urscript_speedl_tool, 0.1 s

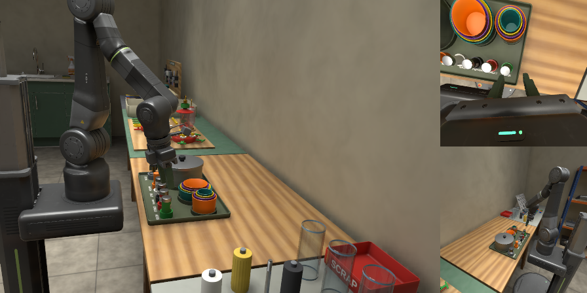R -138 397 947, 17 98 11, 53 0 -85, 40. Base. Camera 533, 2 28 96, 100 -6 0

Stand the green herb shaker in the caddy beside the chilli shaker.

speedl(in_tool([-0.048, 0.189, -0.145, -0.03, -0.39, 0.01]), a=5)
rq_move(69)
set_base([0.000, 0.000, 0.00])
